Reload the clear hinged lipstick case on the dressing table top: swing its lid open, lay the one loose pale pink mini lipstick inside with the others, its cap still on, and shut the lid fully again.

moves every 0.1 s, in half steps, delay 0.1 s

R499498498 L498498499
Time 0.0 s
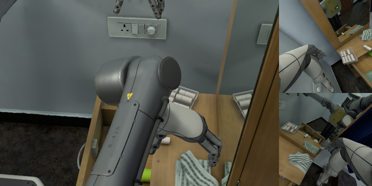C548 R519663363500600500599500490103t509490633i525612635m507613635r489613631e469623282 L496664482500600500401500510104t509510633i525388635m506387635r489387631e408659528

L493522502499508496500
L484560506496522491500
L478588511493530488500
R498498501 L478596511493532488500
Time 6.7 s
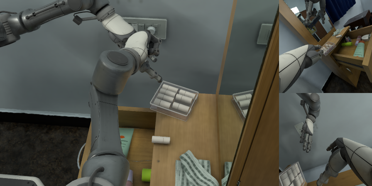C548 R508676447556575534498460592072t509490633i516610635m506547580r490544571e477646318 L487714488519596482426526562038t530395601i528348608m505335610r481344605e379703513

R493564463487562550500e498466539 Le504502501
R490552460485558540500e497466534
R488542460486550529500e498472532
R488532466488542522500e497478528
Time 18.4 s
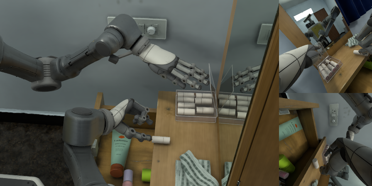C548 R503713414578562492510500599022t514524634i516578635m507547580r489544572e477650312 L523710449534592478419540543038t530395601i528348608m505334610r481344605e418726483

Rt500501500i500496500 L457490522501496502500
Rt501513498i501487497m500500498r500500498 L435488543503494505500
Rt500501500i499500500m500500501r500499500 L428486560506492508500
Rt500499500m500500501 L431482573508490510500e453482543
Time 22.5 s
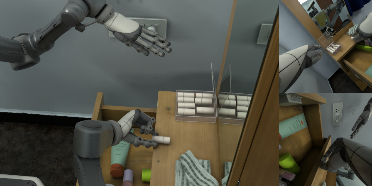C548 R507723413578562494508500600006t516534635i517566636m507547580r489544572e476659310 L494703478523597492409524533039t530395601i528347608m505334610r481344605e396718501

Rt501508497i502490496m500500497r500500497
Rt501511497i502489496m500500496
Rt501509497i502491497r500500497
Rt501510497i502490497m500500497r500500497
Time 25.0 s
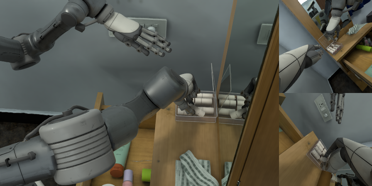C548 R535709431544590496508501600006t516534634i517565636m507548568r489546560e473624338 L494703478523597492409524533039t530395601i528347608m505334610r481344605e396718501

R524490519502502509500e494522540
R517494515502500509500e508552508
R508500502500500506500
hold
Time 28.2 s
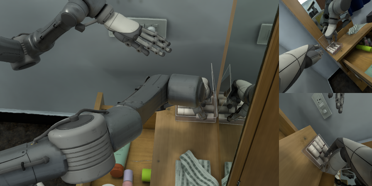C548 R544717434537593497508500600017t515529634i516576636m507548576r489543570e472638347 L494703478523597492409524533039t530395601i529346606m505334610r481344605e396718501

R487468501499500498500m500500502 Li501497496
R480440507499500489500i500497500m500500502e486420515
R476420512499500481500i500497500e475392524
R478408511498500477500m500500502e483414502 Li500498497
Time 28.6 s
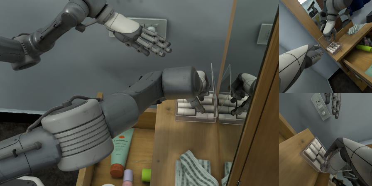C548 R541709435542591497508500600015t515529634i516574636m507548578r489543571e471629348 L494703478523597492409524533039t530395601i529346606m505334610r481344605e396718501

R486406507497500479500m500499501e495450472
R498404499501500482500m500499501e497458472
R505410497500500485500m500499501e489456487
R502444499500500492500e490472499 Li500496495
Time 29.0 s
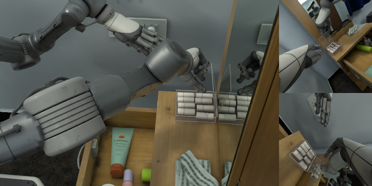C548 R541688437555583496508500600014t515529634i516573636m507547580r489543571e469613345 L494703478523597492409524533039t530395601i529347607m505334610r481344605e396718501

hold
R499498498
hold
R505498497t500502500i500497500 Li501498497
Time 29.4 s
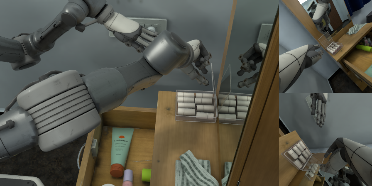C548 R541684437557582496508500600014t515529634i516573636m507547580r489543571e467609344 L494703478523597492409524533040t530395601i529345605m505334610r481344605e396718501

R533496494t501505500i501494500e504524516
R556498492i501494500e509544521
R545518493t501504500i501493500e509550519 Li500498497
R517536498t500504500i500494500e506540516 Li500498497
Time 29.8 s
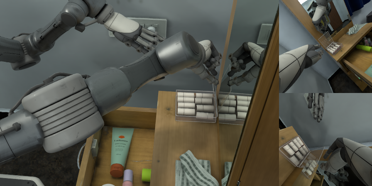C548 R549684436557582496508500600007t516534634i517567636m507547580r489543571e468613346 L494703478523597492409524533040t530395601i529345605m505334610r481344605e396718501

R480538499499500502500t500504500i500494500e506520502 Li500498497
R449536505500500506500t501504500i501493500e508514484 Li500498497
R431536511503500513500t501504500i501493500 Li500498497
R426544515503500521500t501504500i501494499 Li500498497
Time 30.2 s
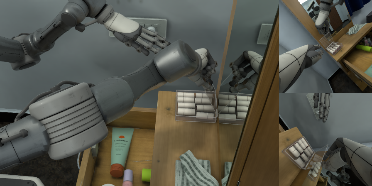C548 R544693437554584496508500600000t517538634i517560636m507547580r489543571e470618346 L494703478523597492409524533039t530395601i529346607m505334610r481344605e396718501

R433554517502500523500t500504500 Li500497496
R440562521502500523500t501504500
R454566519501500521500t501505500
R467562514502500515500t500502499i499500500
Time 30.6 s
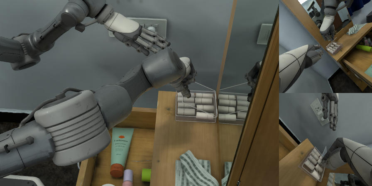C548 R532703441541591497508500600000t517540635i518554635m507547580r489543571e471622346 L494703478523597492409524533039t530395601i528346607m505334610r481344605e396718501

R481548507502500509500t500503499i500499500e502538517
R493534504 Li501498497
R498522501t501506498i501496498m500500497r500501498 Li501497496
R498518499r500500497 Li500497497
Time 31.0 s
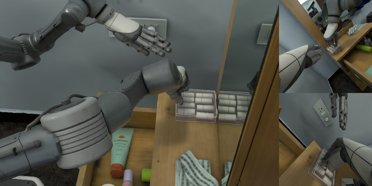C548 R528715443534594497508500600000t517541635i518555635m507547580r489543571e471629349 L494703478523597492409524533039t530395601i529347607m505334610r481344605e396718501

R496522499t503522491i504479491m500500497r500500497 Li500498497
R497520497t505536482i507465481m500500497r500500497 Li500497496
Rt506543475i509460473m500500497r500500497 Li500501500
R498520499t504533484i506469482m500500497r500500497 Li500501501
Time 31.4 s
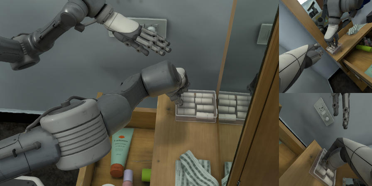C548 R528716443535594497508500600000t517543634i518552635m507547576r489544567e471631350 L493703478523597492409524533041t530395601i529344603m505334610r481344605e396718501

Rt503528487i505474486m500500497r500501497
Rt505540478i508463476m500500497
Rt505540478m500500497r500501498 L497498503
R496514499t505539479i508464477m500500497r500501498 L485498517
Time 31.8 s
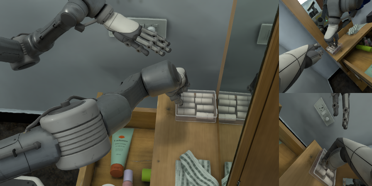C548 R528716443535594497508500600000t517543634i519552635m507547572r489545563e471631350 L493703478523597492409524533040t530395601i529345605m505334610r481344605e396718501

R498508499t505537481i507466479m500501498 L475496533
R500500500t505536482i507467480r500501499 L468494541e467496506
R504490499t504534483i506469482 L466492541
R516480502501500496500t504534483 L467494539
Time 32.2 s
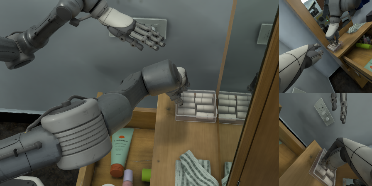C548 R528716443534594497508501600000t517543634i519552635m507548569r489546562e471631350 L489702484523597492409525533040t530395601i529345605m505334610r481344605e391717502

R522472504500500492500t504534483 L468494535
R512478503t504533484i506469482 L480496522
R502490499t504533484 L492496506
Rt504534483i506468481
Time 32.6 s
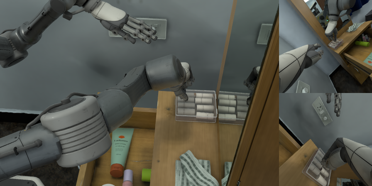C548 R531712444537593497508500600000t517543634i519552635m507548569r489546562e471631351 L483702491523597492409525533040t530395601i529345605m505334610r481344605e384716503

Rt504534483
R499498498t504534483
Rt506530485i506471484m500501498r500501498
Rt505523489i505478488m500501497
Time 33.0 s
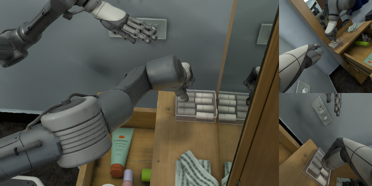C548 R532712444537593497508500600000t517543634i519552635m507548569r489546561e471631350 L483702491523597492409524533040t530395601i529345605m505334610r481344605e384716503

Rt503516493i503485493r500501497
Rt503513494i503490495m500501497r500501498
Rt501506497i501499499m500500501
Rt497481503i499530504m499502521r500497510
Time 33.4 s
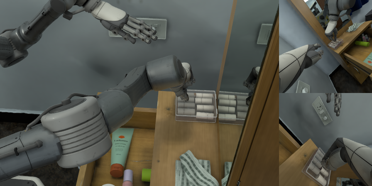C548 R532712444537593497508500600000t517543633i518554635m507549566r489547558e471631350 L483702491523597492409524533040t530395601i529345605m505334610r481344605e384716503

Rt491442499i499561498m498525548r499506541
Rt489425488i505582479m498570549r498545561
Rt492442483i507559476m500585525r501590541
Rt496468482i506530479r501589508
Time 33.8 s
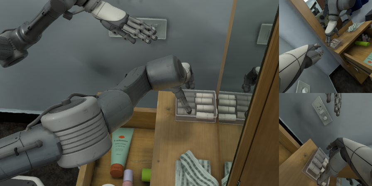C548 R532712444537593497508500600103t508481630i521627627m505593622r489568614e471631350 L483702491523597492409524533040t530395601i529345605m505334610r481344605e384716503

Rt499487490m502527493
Rm501513494
Rt500496496i500501498r500505496
R499504498t500505505i500492507m500499503r500497504
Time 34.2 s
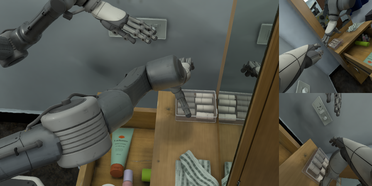C548 R532712444537593497508500600103t506463618i525643613m507638615r489641610e471631350 L483702491523597492409524533040t530395601i529345605m505334610r481344605e384716503

R501516498t501509508i500488511m500492508r500493507
R502528499i500486512m500489510r500489510e503542503
R505530497t501508504i500489508m500489510r500489509e505552497
R505532497i500491505m500489508r500489509e503556495
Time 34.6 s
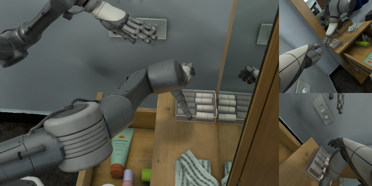C548 R532715444537593497507500600103t506471625i525633623m507634621r489635616e471634351 L483702491523597492409524533040t530395601i529345605m505334610r481344605e384716503

R504530499i500494504m500495504r500495504e501558498
R502524499t500501500m500495503r500495504e500548500
R501512498
Rt500500499i500499500m500498501
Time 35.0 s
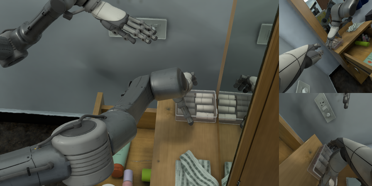C548 R534722444537593497508501600103t507476627i525623629m506624629r489625625e472645349 L483702491523597492409524533040t530395601i529345605m505334610r481344605e384716503

Rt500503500r500499500
Rt500501500i500498500m500499500
Rt500501500i500499501m500499501r500498501
R499498498t500503501i500496503m500496503r500495503e499512502
Rt501505502m500496503e499516498
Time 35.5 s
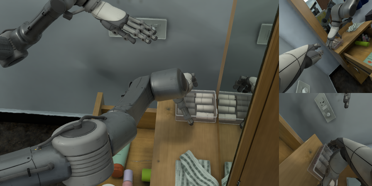C548 R534722444537593497508500600103t507478627i525622629m506622630r489622626e472645349 L483702491523597492409524533040t530395601i529345605m505334610r481344605e384716503

Rt501505502i500494503m500495503r500495503
Rt500505503i500494503m500495503r500496503
Rt500504503i500495503m500495503r500496503
Rt500503502i500496502m500495502r500495502
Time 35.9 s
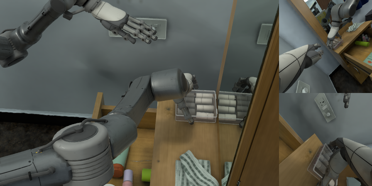C548 R534722444537593497508500600103t508484630i525615633m506616634r489616630e472647349 L483702491523597492409524533040t530395601i529345605m505334610r481344605e384716503

Rt500504503i500501500m500494501r500494501
Rt500501500i500501499m500495500r500494500
Rt500500499m500495500
Rm500495500r500496500
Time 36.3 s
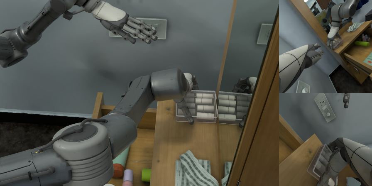C548 R534722444537593497508500600103t508483630i525616633m506609635r489609631e472647349 L483702491523597492409524533040t530395601i529345605m505334610r481344605e384716503

Rt499491496i500498501m500499500r499500500
Rt498498499i500494502m500498500r500499500
Rt498507503i500490503m500497500r500498500
Rt498511505i499489503m500494501r500497501
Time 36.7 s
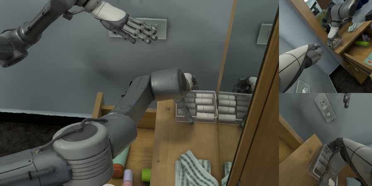C548 R534722444537593497508501600103t507478627i525612635m506607635r489608631e472647349 L483702491523597492409524533040t530395601i529345605m505334610r481344605e384716503

Rt498510504i499491502m500493500r500497501
Rt498511503i500491502m500493500e499514498
Rt500522504i500485502m500485499r500499500
Rt499521503i500484500
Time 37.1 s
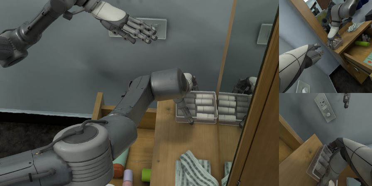C548 R534722444537593497508500600103t508484631i524607636m506604635r489605632e472648348 L483702491523597492409524533040t530395601i529345605m505334610r481344605e384716503

Rt498517502i500483501m500485499r500498500
Rt498515501m500483499r500497500
R487498503500506500500t497513501i500485502r500495500
R467498514500520500500t497513501m499482499e498506506
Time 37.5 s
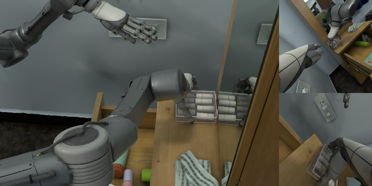C548 R534722444537593497508500600101t509488632i525606635m507605635r489606632e472648348 L483702491523597492409524533040t530395601i529345605m505334610r481344605e384716504

R453498523500530500500t497512501r500495501e497510512
R447498527500534500500t496512501r500494501e493516519
R457496522500528500500t496512501i500484501e492512521
R476496512t496512501i500484502r500495501
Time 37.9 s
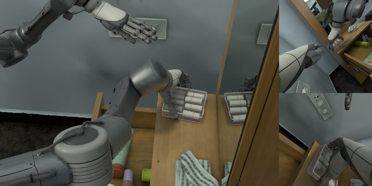C548 R525722448536593489529500596101t509488631i525605635m507605635r489606632e472650349 L483702491523597492409524533040t530395601i529345605m505334610r481344605e384716503

Rt495512501
Rt495512501i499485502
Rt495512501r500496500
Rt495512501
Rt496509501i500488502m500486500r500497500
Rt498503501i500495501m500495501r500499500
Rt500500499i500501500m500501500r500500501
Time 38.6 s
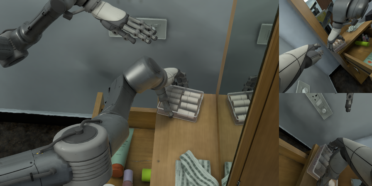C548 R523722449535593488532500595101t508487631i525605635m507605635r489606631e471650350 L483702491523597492409524533040t530395601i529345605m505334610r481344605e384716503

Rt500500499r500501500
Ri500501500m500501500r500501500
Rt500499500i500501500m500501500r500502500
Rt500498499i500502500m500503500r500503500
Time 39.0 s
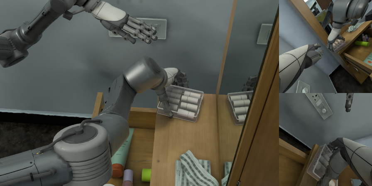C548 R524722449535593488532500595103t508485630i525607635m507606635r489607632e471650350 L483702491523597492409524533040t530395601i529345605m505334610r481344605e384716503

Rt499494496i500507499m500507499r500508498
Rt499491496i500513495m500514495r500513495
Rt499489496i500514493m500514493r500512495
Rt499494498i500509495m500510495r500509495
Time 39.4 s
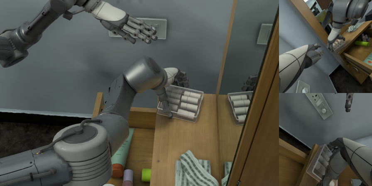C548 R524722449535593488532500595103t508480627i525615633m507614634r489615630e471650350 L483702491523597492409524533040t530395601i529345605m505334610r481344605e384716503

Rt500498500
Rt500501501
Rt500502501
R497496497t500503500
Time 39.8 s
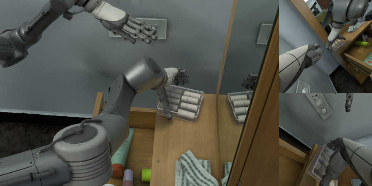C548 R524722449535593488532500595103t507475626i525624628m507624629r489624625e471650350 L483702491523597492409524533040t530395601i529345605m505334610r481344605e384716503

R494478500t501503500
R489458501t500503500
R487444503
R484444500500502500500
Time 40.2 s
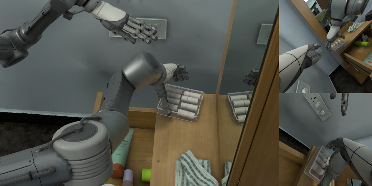C548 R523718450535593488532500595103t507478627i525624628m507624629r489624625e471647350 L483702491523597492409524533040t530395601i529345605m505334610r481344605e384716503

R479440486502506501500
R470438471505512503500e511458459
R462440448509520506500e515458438
R454446432510526509500
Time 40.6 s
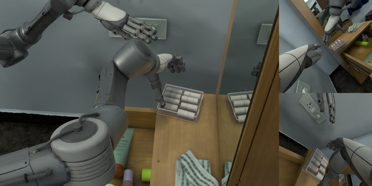C548 R517704446533594489538498593103t508479627i525624628m507624629r489624625e473639344 L483702491523597492409524533040t530395601i529345605m505334610r481344605e384716503

R450450423511528511500
R450450423513528512500
R450450423511528511500
R452452425510528511500e500474430
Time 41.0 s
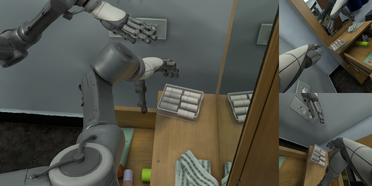C548 R507694430525597492555493583103t508479627i525624628m507624629r489624625e476634327 L483702491523597492409524533040t530395601i529345605m505334610r481344605e384716503

R468468450506520508500e499480458
R487488480e499492487
Re499496502
hold
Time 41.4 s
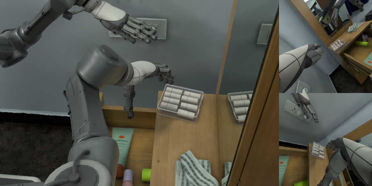C548 R502689422520598494565492576103t508479627i525624628m507624629r489624625e476631317 L483702491523597492409524533040t530395601i529345605m505334610r481344605e384716503

hold
hold
hold
hold
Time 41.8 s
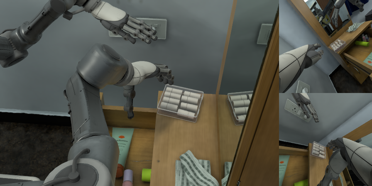C548 R502689422520598493565492576103t508479627i525624628m507624629r489624625e476630317 L483702491523597492409524533040t530395601i529345605m505334610r481344605e384716503

hold
hold
hold
hold
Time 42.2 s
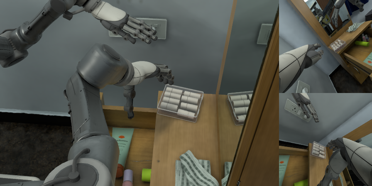C548 R502689422520598493565492576103t508479627i525624628m507624629r489624625e476630317 L483702491523597492409524533040t530395601i529345605m505334610r481344605e384716503

hold
hold
hold
hold
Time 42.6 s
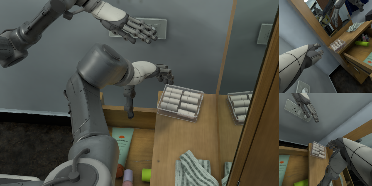C548 R502689422520598493565492576103t508479627i525624628m507624629r489624625e476630317 L483702491523597492409524533040t530395601i529345605m505334610r481344605e384716503

done
